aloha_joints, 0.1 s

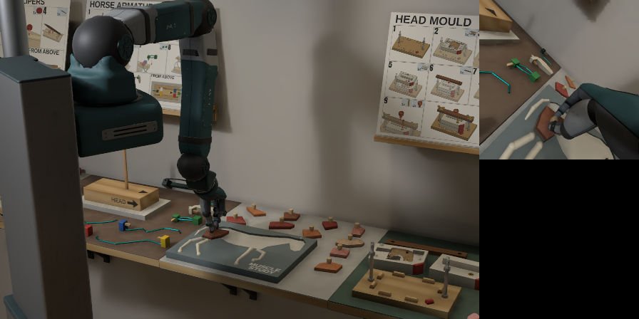R joints -30 81 110 -48 0, 421 223 44, 1 0 -100, 87 50 0, 1, tips 15 36 124, 16 59 125, 6 44 69. Torso joints 968. Camera -473 -1338 820, 50 80 -31, 84 -54 -2
[-0.518, 1.415, 1.920, -0.844, -0.006, 0.01, 0.015, 0.036, 0.124, 0.016, 0.059, 0.125, 0.006, 0.044, 0.069, 0.968]

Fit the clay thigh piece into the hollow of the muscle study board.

[-0.520, 1.422, 1.916, -0.847, -0.005, 0.00, 0.015, 0.040, 0.123, 0.016, 0.057, 0.124, 0.006, 0.044, 0.069, 0.968]
